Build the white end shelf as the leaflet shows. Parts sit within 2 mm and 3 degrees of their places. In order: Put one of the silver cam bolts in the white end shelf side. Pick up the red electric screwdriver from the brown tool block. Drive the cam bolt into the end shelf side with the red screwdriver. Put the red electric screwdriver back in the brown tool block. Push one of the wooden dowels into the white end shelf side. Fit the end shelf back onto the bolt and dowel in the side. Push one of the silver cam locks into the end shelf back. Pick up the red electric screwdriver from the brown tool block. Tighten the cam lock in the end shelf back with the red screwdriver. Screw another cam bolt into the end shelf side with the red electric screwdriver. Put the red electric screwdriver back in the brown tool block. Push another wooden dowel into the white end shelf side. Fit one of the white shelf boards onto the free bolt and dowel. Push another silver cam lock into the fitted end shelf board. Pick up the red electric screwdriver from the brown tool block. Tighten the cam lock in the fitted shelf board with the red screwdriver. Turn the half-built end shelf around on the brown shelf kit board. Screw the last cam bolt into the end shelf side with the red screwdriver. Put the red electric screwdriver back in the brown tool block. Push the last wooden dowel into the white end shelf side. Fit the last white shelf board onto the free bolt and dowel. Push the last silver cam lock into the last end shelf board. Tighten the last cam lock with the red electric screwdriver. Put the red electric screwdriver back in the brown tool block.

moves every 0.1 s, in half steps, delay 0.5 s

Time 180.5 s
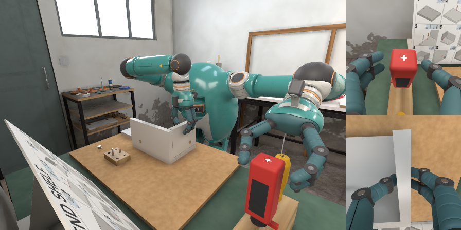C519 R507565408502600497576496435011t500485645i512514646m488514646e451513460 L541546314440552439429501571061t500538645i512460647m488461647e624529404

Lt500495500i500504500m500505500
L500500498t500488500i500512500m500512500
Lt500488500i500512500m500512500
Lt500496499i500503499m500503499
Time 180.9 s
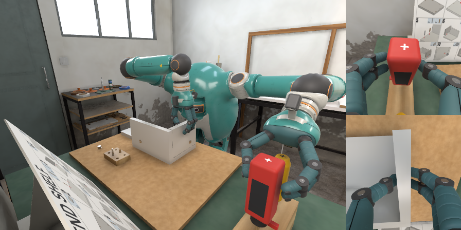C519 R507565408502600497576496435011t500486645i512514646m488514646e451513460 L541550314440552439429501571051t500534645i512466646m488465646e625530405

Lt500487496i500509497m500509497
Lt500475490i500518494m500518494
Lt500469486i500524492m500524492
hold
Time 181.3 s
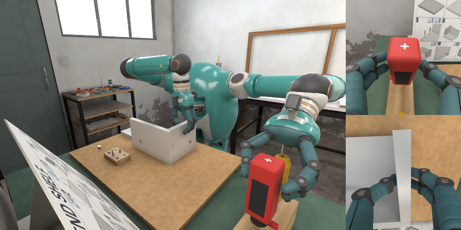C519 R507565408502600497576496435011t500486645i512514646m488514646e451513460 L541550314440552439429501571040t500528645i512471647m488471647e625530405

Lt500469486i500526491m500526491
hold
Lt500470487
L500496500
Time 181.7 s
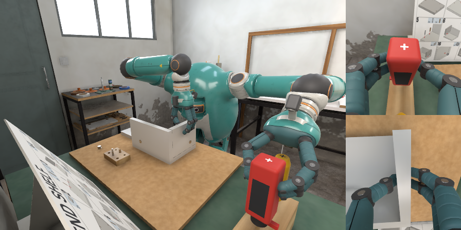C519 R507565408502600497576496435011t500485645i512514646m488514646e451513460 L541550314440552439429501571036t500526645i512473646m488473646e625530405

R500504500 L500478502
R500508500 L500454502
R500512500 L500434500
R500516500 L500428500
R500518498 L500422502504496500500
R500522498t500529484i500477489m500477488 L500422506510492499500
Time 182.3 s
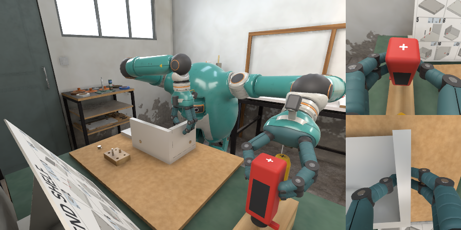C519 R507565408502600497576496435011t500485645i512514646m488514646e451513460 L541550314440552439429501571036t500525644i512473646m488473646e625530404

L505434516524482501500
Rt500530483i500476489m500477490 L509448528536472502500
L512470541542466502500
L515490549542466502500
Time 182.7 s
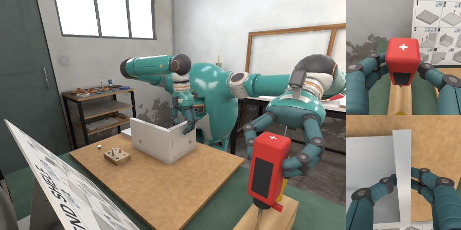C519 R507566408502600496576496435011t500486645i512514646m488514646e451513460 L541536314440552439429501571036t500525644i512473646m488473646e622526403

L519508553542466502500
L519520555544466502500
L519528557544466502500
L519534559544466502500
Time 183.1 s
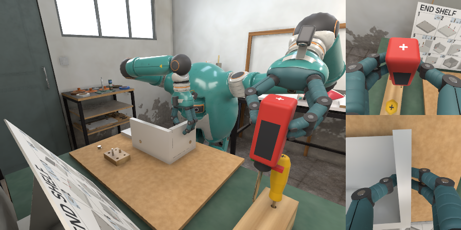C519 R507566408502600496576496435011t500486644i512514646m488514646e451513460 L542524319449563442419487557036t500525644i512473646m488473646e616520401

L519540559544466502500
L517546561544468502500
L517552563544468502500
L517554563544466504500
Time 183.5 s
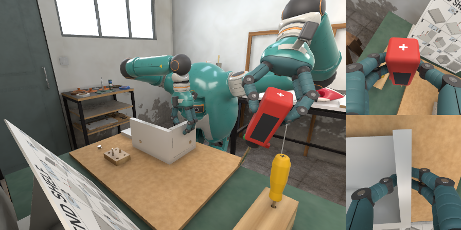C519 R507566408502600496576496435011t500486644i512514646m488514646e451513460 L547526331462580453408472528036t500525644i512473646m488473646e616518402

R500522498502498502500 L517560561546466504500
L517564561546466502500
L513570561544466502500
L511572561544466502500
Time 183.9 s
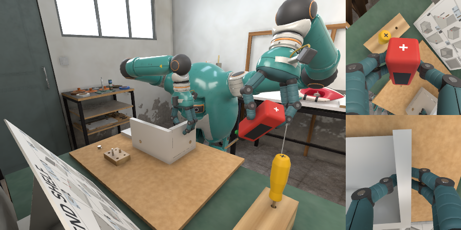C519 R507566408503600496576496435011t500486644i512514646m488514646e451513460 L551536345470591472406467494036t500525644i512473646m488473646e619518403

L509578560544466504500
L505582558544468504500
L501584552542470502500
L494580542536472502500e510506507
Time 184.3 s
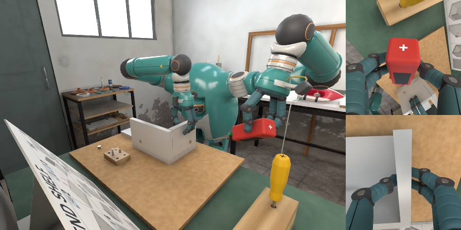C519 R507566408502600496576496436011t500486644i512514646m488514646e451513460 L555551362472596498414474457036t500525644i512473646m488473646e625520407

L492568528528480503500
L491548517518486501500
L494526508510494499500
hold
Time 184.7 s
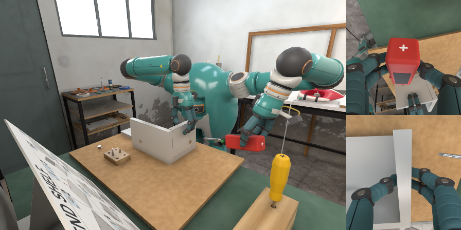C519 R507566408502600496576496436011t500486644i512514646m488514646e451513460 L556568375468593520428491431036t500525644i512473646m488473646e631521411

hold
L500500496500500502500
hold
hold
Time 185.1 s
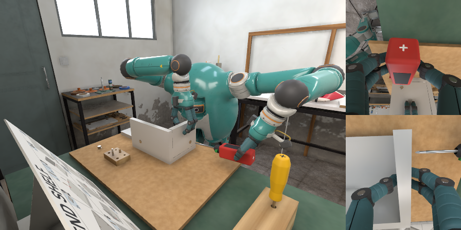C519 R507566408502600496576496436011t500486644i512514646m488514646e451513460 L554579380465589529437501423036t500525644i512473646m488473646e631523411

L500498498
hold
L496496502
L488490509
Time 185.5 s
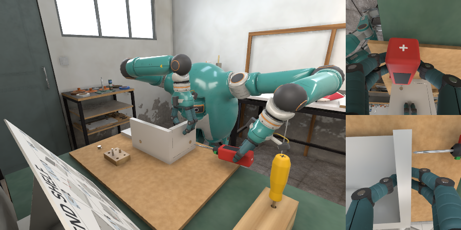C519 R507566408502600496576496436011t500486644i512514646m488514646e451513460 L554579381465589530437501423036t500525644i512473646m488473646e631523411

L486490509
L492494504
L496498500
L496500500
L494500502
L494500502
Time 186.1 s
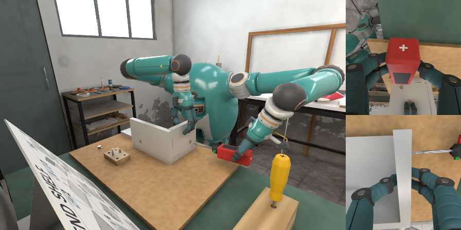C519 R507566408502600496576496436011t500486644i512514646m488514646e451513460 L552578382465589530437500423036t500525644i512473646m488473646e631523410

L494500502
L494500502
L492500504
L490500505
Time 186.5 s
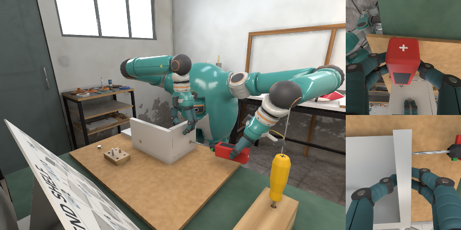C519 R507566408502600496576496436011t500486644i512514646m488514646e451513460 L551578383465589530436500423036t500525644i512473646m488473646e631523410

L488500507
L486500509
hold
L490500507
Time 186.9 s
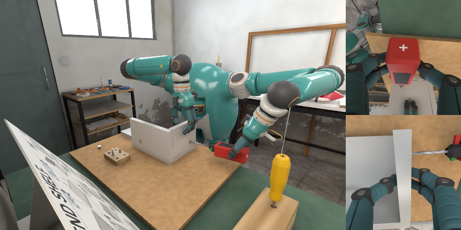C519 R507566408502600496576496436011t500486644i512514646m488514646e451513460 L551578383465589529437500423036t500525644i512473646m488473646e631523410

hold
hold
hold
R502520498
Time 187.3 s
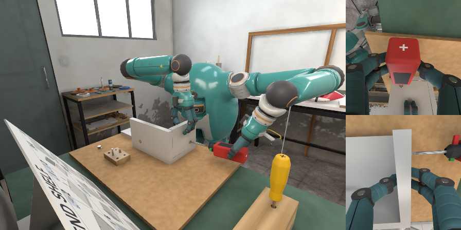C519 R507566408502600497576496436011t500486644i512514646m488514646e451513460 L550578384465589529437501422036t500525644i512473646m488473646e631523410

hold
hold
hold
hold
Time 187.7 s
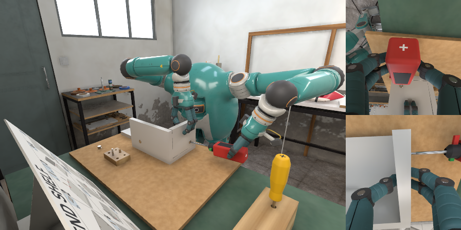C519 R507566408502600497576496436011t500486644i512514646m488514646e451513460 L550578384465589529437501422036t500525644i512473646m488473646e630523410

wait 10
R502522498 L490504505502502504500
R502524498502500498500 L490506503504502506500
L490508503504502506500
R500526496 L490508501504504506500
R500528496504500500500 L490508501504504508500
R500530496 L492508502
L492506502502502506500
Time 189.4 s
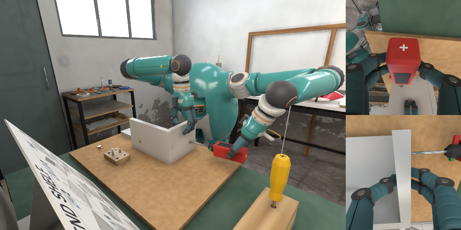C519 R507566408502600497576496436011t500486644i512514646m488514646e451514460 L550578384464588531437501423035t500525644i512473646m488473646e630524410

hold
hold
hold
hold
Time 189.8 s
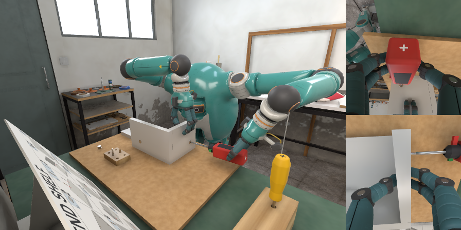C519 R507566408503600498576496435011t500486644i512514646m488514646e451514460 L550580383463587533435501424035t500525644i512473646m488473646e630525409

hold
hold
R500532496t500516493i500488495m500488495 L500498498
R500530496t500501500i500499500m500499500 L508496492500500502500
R500516498502500500500t500499500i500501500m500501500 L515492485500500500500
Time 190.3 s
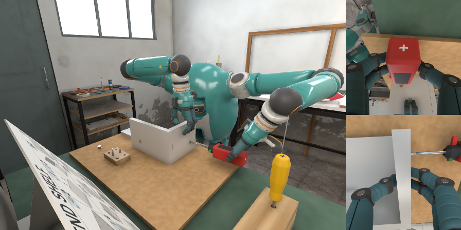C519 R507566408503600498576496435011t500486644i512514646m488514645e451514460 L550580383462586534435501424035t500525644i512473646m488473646e630525409

R500494500t500498500i500502500m500503500 L519482483
R500484502t500497500i500503500m500503500 L517460487
Rt500493500i500509500m500508500 L512444493
Rt500491500m500508500 L506446496
Ri500507501m500507501 L502462496
L502480498
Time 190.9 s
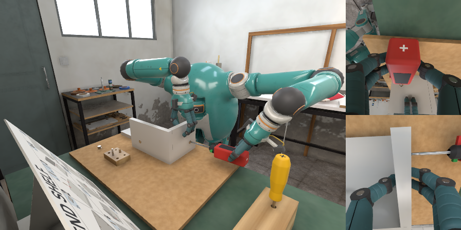C519 R507568407503600499576497435015t500483645i512516646m488516646e451515459 L552579381462586534435501424036t500525644i512473646m488473646e631524410

Rt500499501
Ri500501500
hold
R500500500
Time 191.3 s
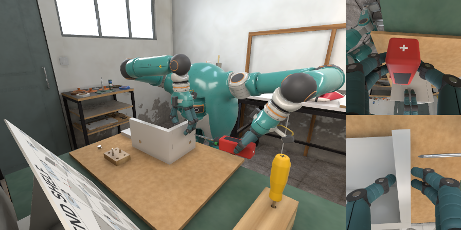C519 R507566408503600498576497435031t500475645i512523646m488523646e451514459 L554569379462586534435501424036t500525644i512473646m488473646e631522410

hold
hold
L500500502
hold
L500500500
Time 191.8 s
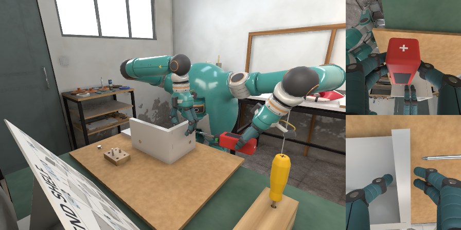C519 R507566408503600498576497435035t500473646i512526647m488525647e451514459 L554567379462586534435501424036t500525644i512473646m488473646e631522410

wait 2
R500478500e502482504
R500456500500498500500e506474506
R498440500500494500500e510468505 Lt500470487m500527490
R496442500500486500500e508474506
R486452499500470500500e504480504
R476466497500454500500e494488506
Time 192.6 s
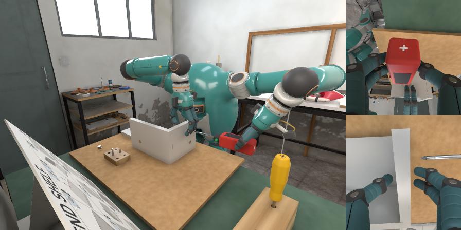C519 R507562408503600498576497435035t500473646i512526647m488525647e451513460 L554568379462586534435501424036t500525644i512473646m488473646e631522410

R468476498500446502500
R464480498498446502500
R462486498498446502500
R460488496500446502500
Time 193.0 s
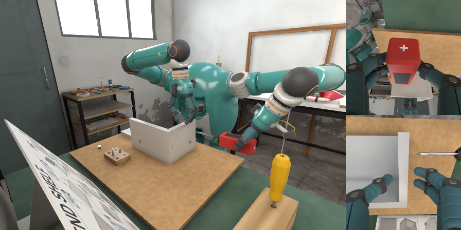C519 R506552408503600499584497445035t500473646i512526647m488525647e453507461 L554568379462586534435501424035t500525644i512473646m488473646e631522410

R458492496500444502500
R460492496500444500500
R460496496500444502500
R460498496500444502500e484502507
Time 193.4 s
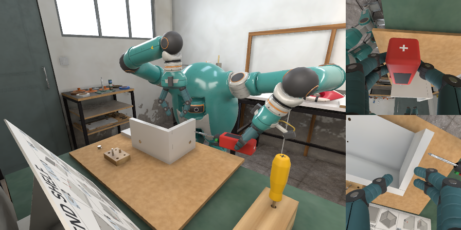C519 R498548407503600499598497482035t500473646i512526647m488525647e449507463 L554568379462586534435501424035t500525644i512473646m488473646e631522410

R460502498500446502500e480504509
R462506498498446500500e478504509
R466514498498446500500
R472516497498450502500
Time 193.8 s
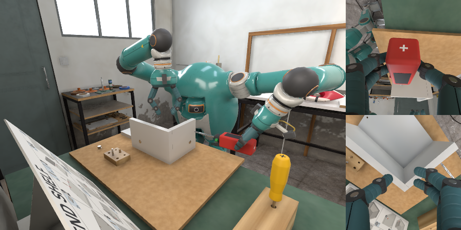C519 R489546406502600500597498523035t500473646i512526647m488525647e446508464 L554568379462586534435501424035t500525644i512473646m488473646e631522410

R482518499500460502500
R490520501500472502500
R496512500500484500500
R498504500
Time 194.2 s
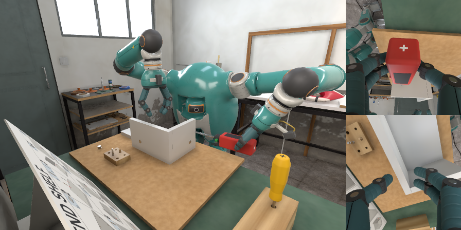C519 R481548406501600500581499559035t500473646i512526647m488525647e441510466 L554568379462586534435501424035t500525644i512473646m488473646e631522410

hold
hold
R500520500
R502540500500502502500
